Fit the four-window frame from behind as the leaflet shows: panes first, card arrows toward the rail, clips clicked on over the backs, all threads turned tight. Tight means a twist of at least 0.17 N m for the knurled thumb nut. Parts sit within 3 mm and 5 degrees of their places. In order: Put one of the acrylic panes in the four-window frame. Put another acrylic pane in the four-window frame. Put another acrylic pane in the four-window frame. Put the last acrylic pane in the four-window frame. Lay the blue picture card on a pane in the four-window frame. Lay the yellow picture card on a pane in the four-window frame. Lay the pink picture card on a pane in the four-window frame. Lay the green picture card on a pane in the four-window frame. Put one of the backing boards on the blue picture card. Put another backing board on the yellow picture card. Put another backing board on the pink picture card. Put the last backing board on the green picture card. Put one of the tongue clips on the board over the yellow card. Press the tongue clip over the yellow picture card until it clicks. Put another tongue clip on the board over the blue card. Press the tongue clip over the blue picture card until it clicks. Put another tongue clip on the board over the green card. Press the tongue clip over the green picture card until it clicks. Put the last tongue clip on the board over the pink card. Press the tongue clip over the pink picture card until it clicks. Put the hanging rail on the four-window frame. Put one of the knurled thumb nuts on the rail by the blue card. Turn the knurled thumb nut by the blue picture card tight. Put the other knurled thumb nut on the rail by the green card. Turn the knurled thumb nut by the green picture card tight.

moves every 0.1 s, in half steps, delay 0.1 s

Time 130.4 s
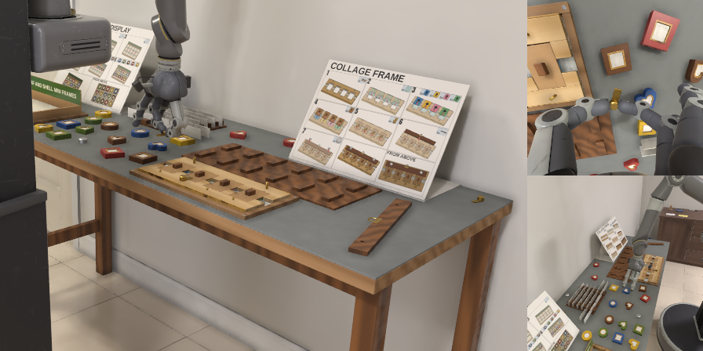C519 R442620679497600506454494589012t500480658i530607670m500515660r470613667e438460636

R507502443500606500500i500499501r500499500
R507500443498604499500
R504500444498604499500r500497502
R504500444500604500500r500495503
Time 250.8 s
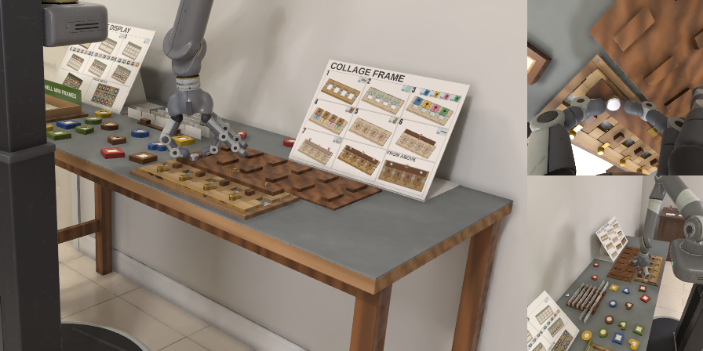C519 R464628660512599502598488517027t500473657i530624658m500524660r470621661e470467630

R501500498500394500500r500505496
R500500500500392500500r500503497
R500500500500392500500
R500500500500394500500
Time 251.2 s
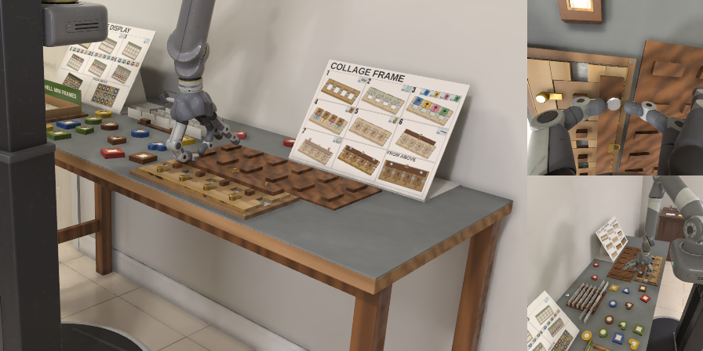C519 R464628660506599511543488589027t500474657i530624657m500524660r470623659e468463636

R500500500500394500500r500503497
R500500500500394500500
R500500500500394500500
R502500501500392500500
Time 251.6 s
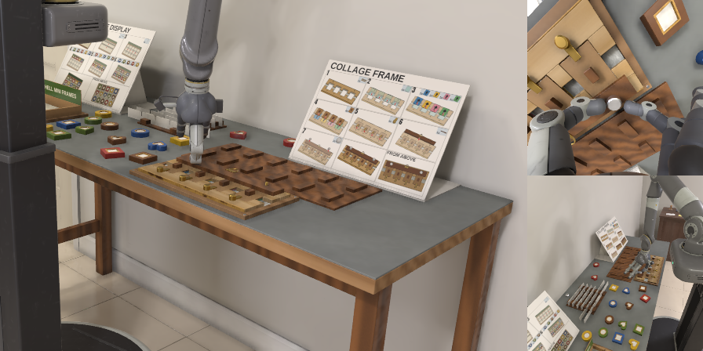C519 R463628660497599512474488596027t500474657i530624657m500524660r470622660e467462640

R500500500500396500500
R500500500500412500500
R499500502498434499500
R501500503498464499500r500504496
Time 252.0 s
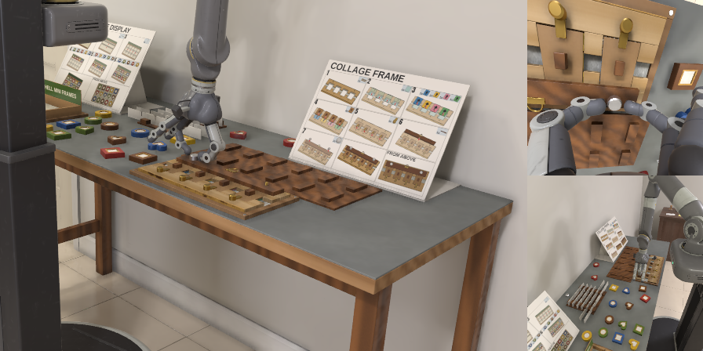C519 R463628660490599506413488549027t500474657i530624657m500524660r470622660e467462645

hold
R500500500500500500500
hold
Rt500504500m500496500r500503497
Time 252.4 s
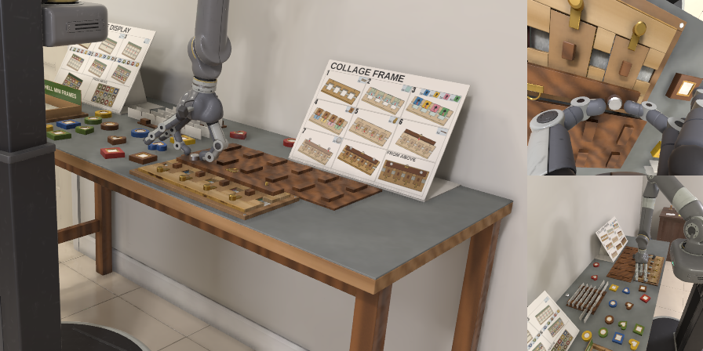C519 R463628660490599505411488544027t500474657i530624657m500524660r470622659e466462645

Rt500505500
Rm500496500r500503497
Rt500500501m500496500
Rt500502498i500500501m500494497r500503497
Rt500512493i500494505m500479488r500500499
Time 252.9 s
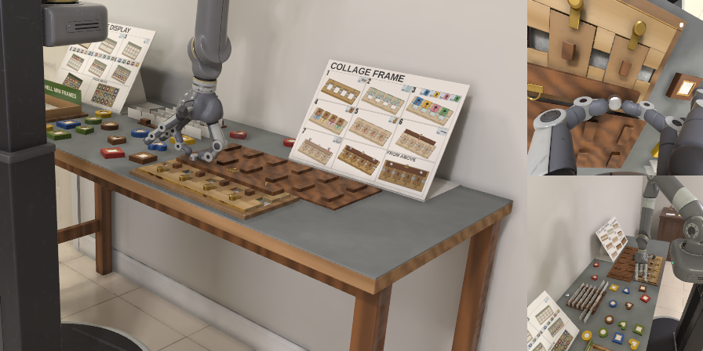C519 R463628660490599506411488544021t500477658i530624657m500520660r470621660e466462645

Rt500521487i500493506m500468477r500497503
Rt500519489i500492507m500472482r500495504
Rt500521488i500496503m500470481r500495503
R499502497i500497502m500469481r500495503
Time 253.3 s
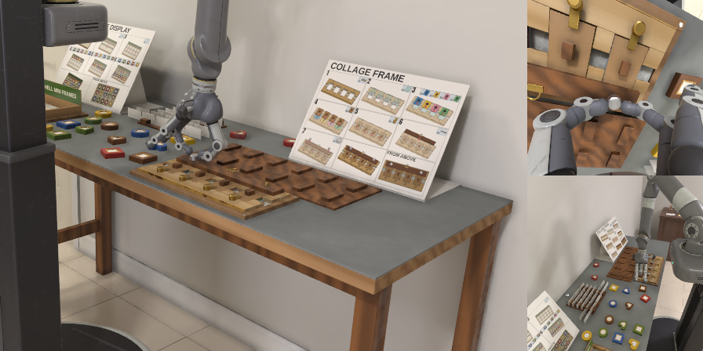C519 R463628660490599505411488545018t500478657i530615666m500519659r470615665e466462646

R499504497498502499500t500521487i500497502m500468479r500494504
R499506497i500496503r500492505
R498508499498504499500t500521486i500495503m500467478r500492505
R498508499500518500500t500522486i500497502r500493504
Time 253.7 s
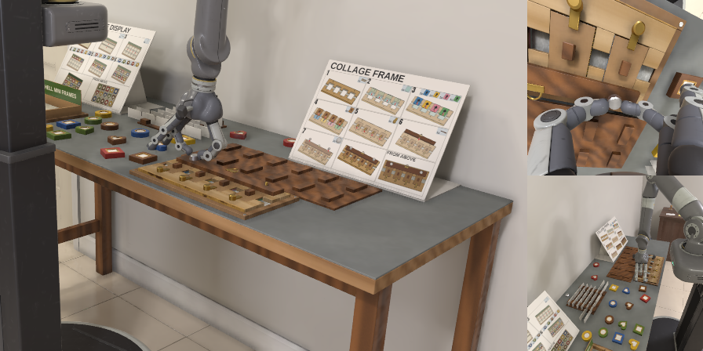C519 R463628660490599505411489545018t500478658i530611668m500519659r470609669e466461647

R498508499500536500500m500466477r500494503
R498508499500554500500t500523485i500497502r500495502
R498508499500568500500i500497502m500465476r500495502
R498508499500574500500
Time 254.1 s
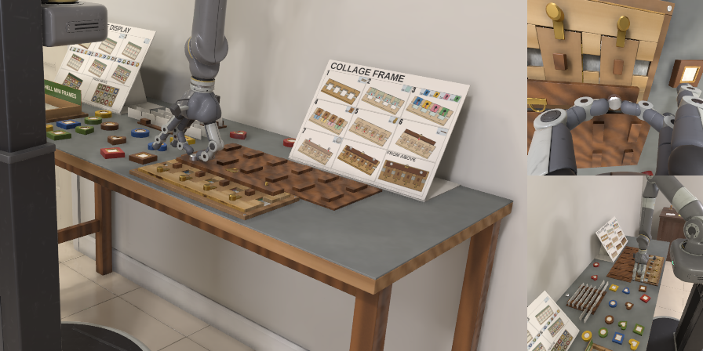C519 R463628660493599507426490566018t500478658i530608670m500519659r470600674e466461647

R498508499502574501500t500524484m500464475r500497502
R498508499502574501500e508510475
R498508499499574502500e508510480
R500508500499574502500e507510481
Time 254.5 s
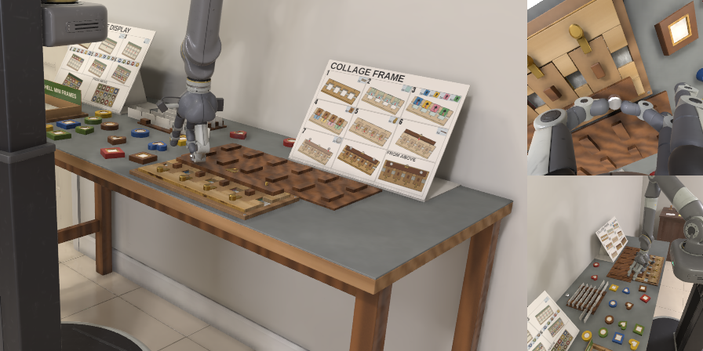C519 R463628660498599510472489595018t500478658i530605672m500519659r470597676e466461643

R499508502500574500500
R499508502502574501500
R499508502502574501500
R500508500500576500500
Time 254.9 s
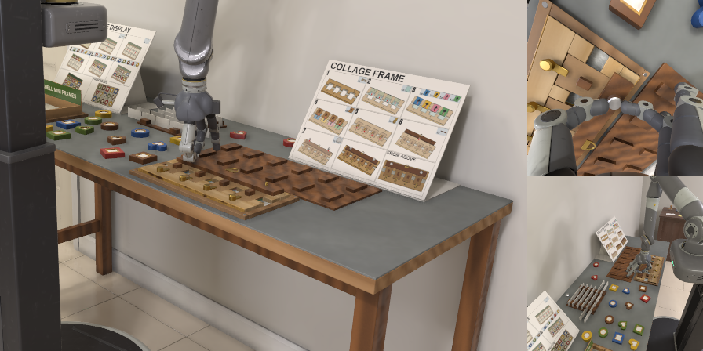C519 R463628660503599510526490596017t500478658i530605672m500518659r470596676e467462640

R502508501500574500500t500522486m500467478r500499500
R502508501502564501500e510516476
R502508501502550501500t500520487m500469481r500501499e510516476
R503508504500530500500t500520488i500501499m500477487r500503498e508514488
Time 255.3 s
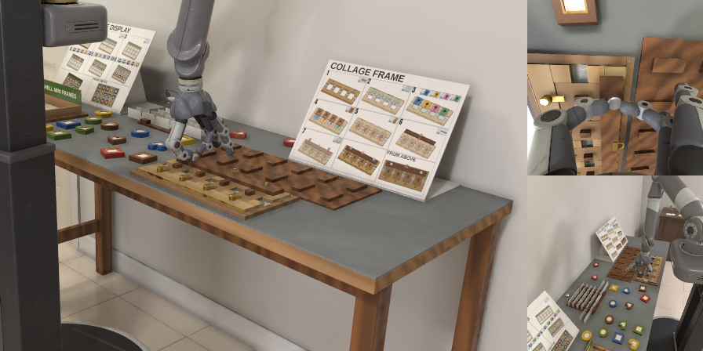C519 R463628660508599507570490570007t500480657i530605672m500510654r470595676e468463636

R507502508t500519491m500485494r500504498
Rt500497503i500507495m500509510r500511494
Rt500501501i500519486m500505507r500527483
Rt500511494i500512491m500491497r500519488
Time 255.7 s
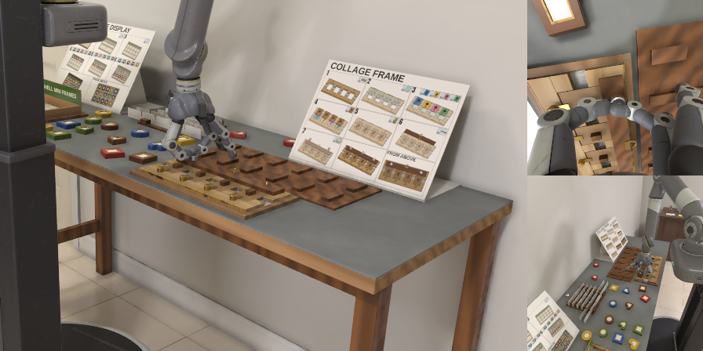C519 R463629659508599506579490561000t500483657i530607670m500502653r470600673e469464634

Rt500515492i500502499m500488495r500505497
R500500500t500517491i500497503m500486494r500494504
Ri500499501m500486493r500492505
Rt500517491i500499501m500485492r500493505
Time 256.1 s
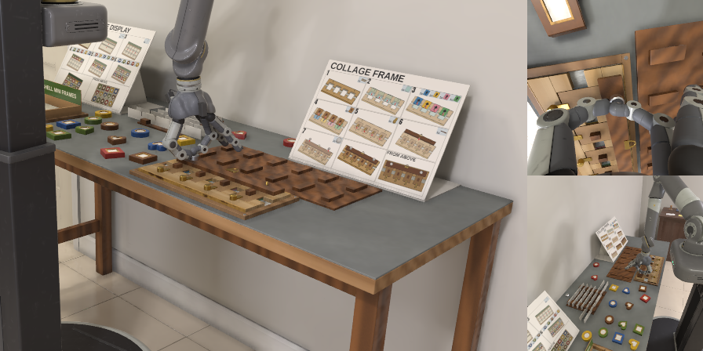C519 R463628659509599506579490561000t500483658i530616665m500501654r470614666e468464634

Ri500499501m500484491r500494504
Rt500517490i500499501r500495503
R504504505t500516490m500485491r500497501
Rt500508494i500503498m500496497r500505497
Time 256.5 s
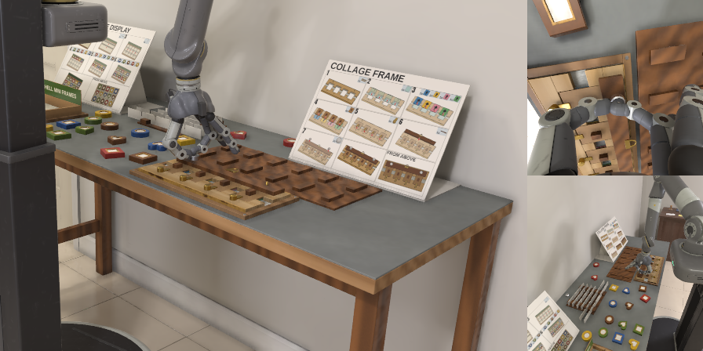C519 R463628659508599506579490561000t500484658i530614666m500501655r470606671e468464634

Rt500497498i500506495m500513503r500513491
Rt500489501i500509492m500523505r500514490
Rt500489502i500509492m500522506r500512490
Rt500491501i500509492m500520506r500508494
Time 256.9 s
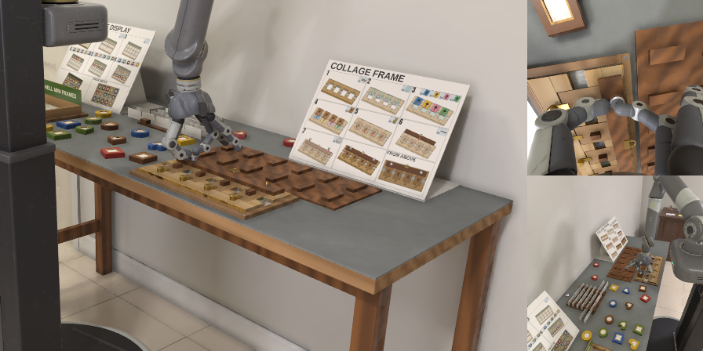C519 R463628659509599506579489561016t500476658i530619662m500515656r470620660e468464634

Rt500496500i500505496m500517506
Rt500499499i500505496m500515505
Ri500502498m500514506
Rm500510505
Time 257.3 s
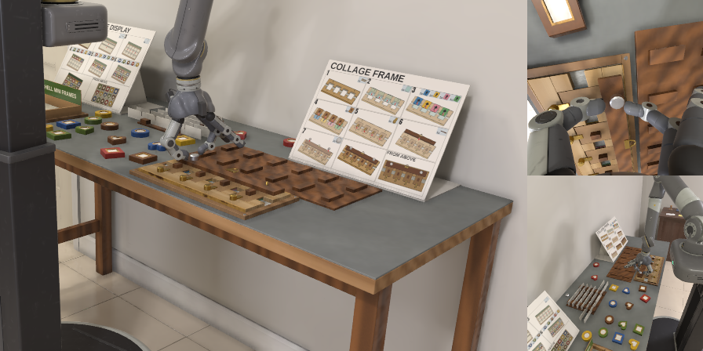C519 R463628659509599506579489561035t500473658i530624657m500531661r470625657e468464634

Rm500496500
Ri500502498m500492498
hold
Rm500496499
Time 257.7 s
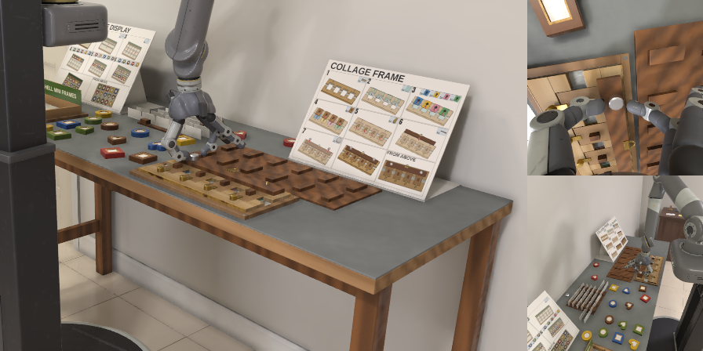C519 R463629660509599506579489561032t500473657i530623659m500528661r470625657e469464634

Ri500503497
R500500500500492500500t500498500i500502498
R501500503503466499500t500502499i500501499m500494498r500499501
R504498506504442497500t500500499i500502498m500498499r500500499
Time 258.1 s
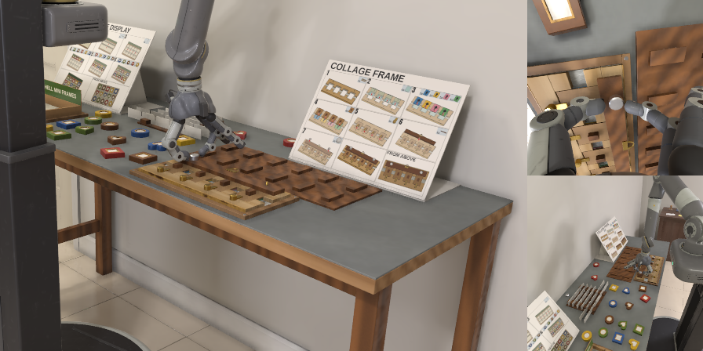C519 R463629660508599507575489565030t500472658i530622659m500525660r470625657e468464634

R503498504503432499500t500501500i500504496m500501500
R499500502500440500500r500502498
R498502499500468500500r500505496
R500500500500492500500
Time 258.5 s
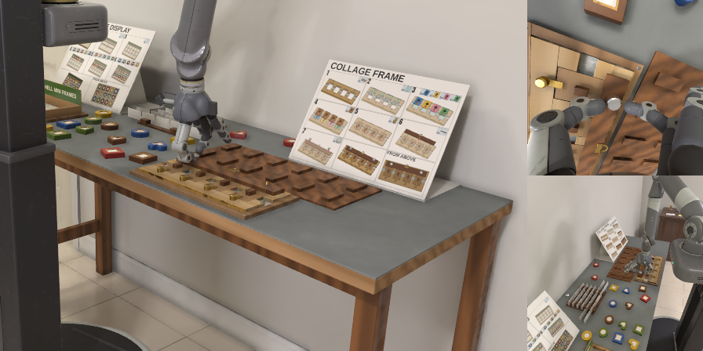C519 R463629661505599511538488592028t500473658i530622660m500524660r470623659e468463636

Rr500502498
hold
Rt500505500i500503497m500495500
hold
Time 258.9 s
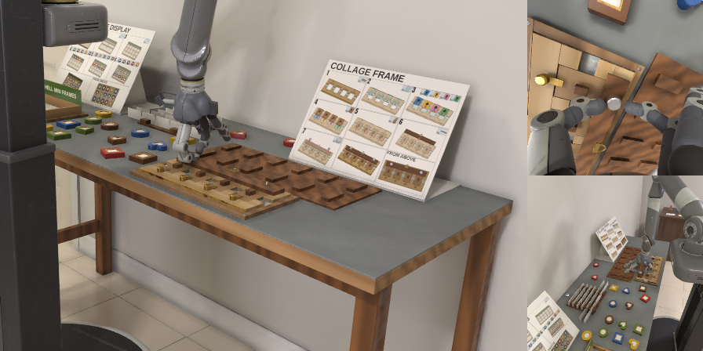C519 R463628660505599511538488592027t500474658i530622660m500524660r470624657e468463636

hold
Rt500498500m500495500
Rt500498500
Rt500505497i500503497m500491495r500498501
Ri500501499m500494496r500495504
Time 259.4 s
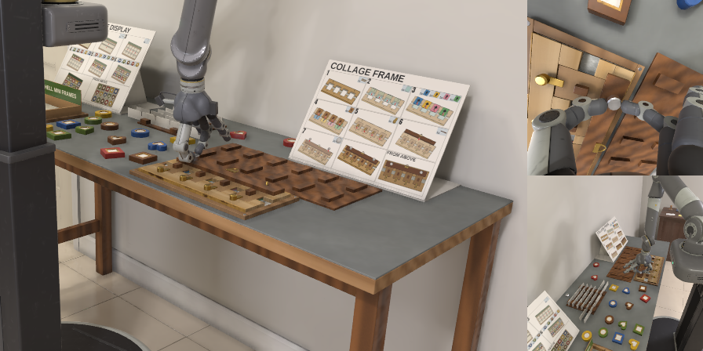C519 R463628660505599511538488592021t500475658i530621660m500519660r470624657e468463636

R501504498497502501500t500504499i500500499m500497499r500495505
R501506498
R501506498497502501500
R501506498499506502500r500499500
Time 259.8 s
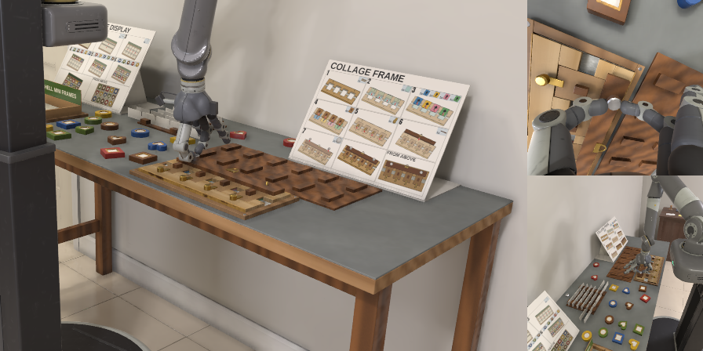C519 R463628660505599510539489591019t500477657i530617664m500518658r470620661e468462638

R501508498499518502500i500505496r500501499
R501508498500532500500r500500499
R503506499500548500500e507512481
R504506497500556500500
